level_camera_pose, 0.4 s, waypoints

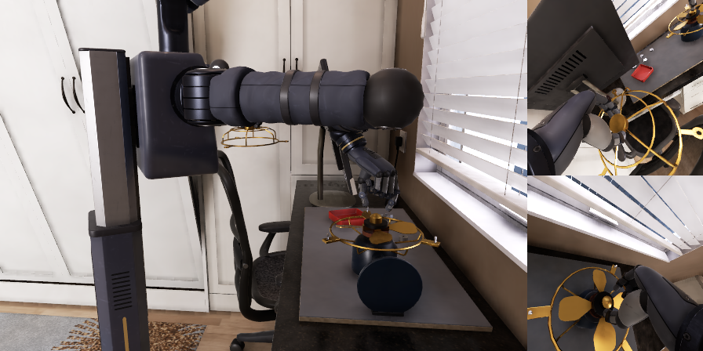R 260 268 832, -1 100 -1, 77 0 -64, 25, tips 15 19 124, 15 74 125, 7 44 74, -10 40 66, -21 39 60. L -55 129 1357, -1 100 0, -100 -1 8, 33, tips 15 -24 124, 23 -71 126, 7 -72 125, -10 -43 56, -22 -42 51. Base. Camera 454, 0 23 97, 100 2 0
R565567458499600499577500436025t500500500i500500500m500500500r500500500l500500500 L486532589499600500400499508033t500500500i500500500m500500500r500500500l500500500 B500500500

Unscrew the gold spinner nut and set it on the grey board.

R565572458470588464577500436025l500500499 L486532589499600500400499508018t502480495i500510498m498509497
